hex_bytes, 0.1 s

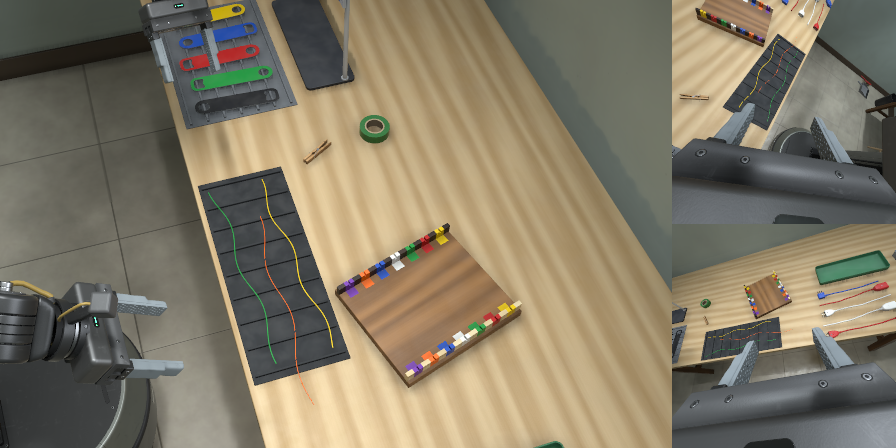R -200 923 482, 71 65 28, 35 3 -94, 76. L -234 1015 1047, 26 68 -68, -82 -21 -53, 79. Camera 2090, 1 81 58, 100 -2 0

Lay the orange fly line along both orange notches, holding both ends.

7AA8109148737C5752A6C7E57C88CF8337D8803A4C
